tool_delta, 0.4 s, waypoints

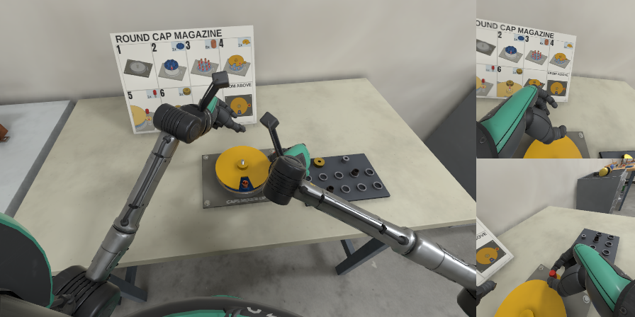R 97 448 374, -33 74 59, 90 6 43, 4, tips 16 33 124, 17 58 125, 6 45 62, -10 43 56, -22 42 51. L -6 388 441, 66 71 25, 36 -1 -93, 25, tips 15 -19 125, 15 -75 125, 6 -44 74, -10 -40 66, -22 -39 60. Base. Head 13 49. Camera 533, -1 78 63, 100 1 0

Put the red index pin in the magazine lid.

R491501510500500500496t502517495i502483493r500500500l501500500 L500500500500500500501t500500499i500500500m500500500r500500500l501500500
